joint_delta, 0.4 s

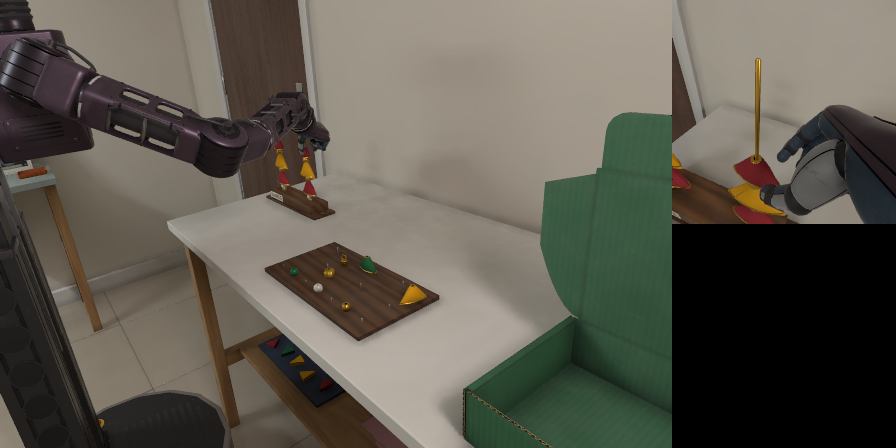R joints 55 25 -55 79 57 -50 44, 618 1 181, -4 56 -83, 99 13 4, 15, tips 12 21 105, 13 59 106, 6 37 61, -8 34 55, -18 33 48. Torso joints 711. Base. Camera 110 -1112 458, 42 83 -38, 87 -48 -9

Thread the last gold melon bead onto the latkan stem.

R448628544582549507478501t500500500i500500500m500500501r500500500l500500502 B500500500
